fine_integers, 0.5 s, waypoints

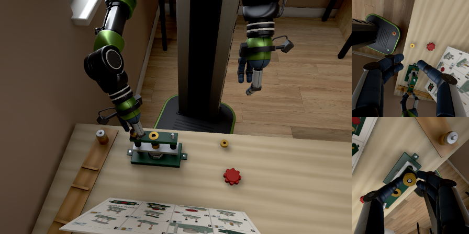R 507 -79 898, -1 -1 -100, -54 -84 1, 27, tips 0 -24 145, 12 21 146, -12 20 147. L 360 219 1046, 0 0 -100, 93 38 0, 28, tips 0 23 145, 12 -22 146, -12 -22 147. Base. Camera 869 190 1542, -56 -20 -80, -31 95 -2
50738,-7870,89754,30049,-8862,-137,2726,0,-2420,14544,1151,2078,14639,-1152,1954,14653,35962,21875,104590,-17552,-26037,-57,2771,0,2307,14528,1151,-2166,14624,-1151,-2183,14667,0,0,0

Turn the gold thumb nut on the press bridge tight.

50676,-7736,89968,29573,10558,-111,3243,0,-2515,14548,1151,2406,14640,-1152,2479,14649,35956,21899,104586,-17551,-26036,-69,2775,0,2314,14524,1151,-2108,14611,-1152,-2172,14672,13,5,2
